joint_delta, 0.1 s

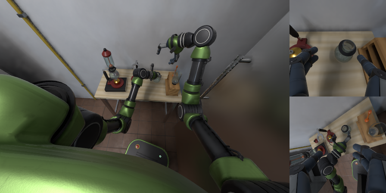R joints -19 47 102 50 -96 139, 628 93 372, 26 38 -89, -2 -92 -40, 76, tips 0 -47 146, 12 46 147, -12 46 147. L joints 0 14 105 38 -73 85, 694 170 121, 70 7 -71, 14 -99 3, 100, tips 0 59 146, 12 -58 147, -12 -58 146. Torso joints 501. Camera 99 25 751, 49 19 -85, 36 -93 0

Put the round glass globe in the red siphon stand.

R500500501500499501501t500500500i500500500m500500500 L462574441449467581501t500501500i500500500m500500500
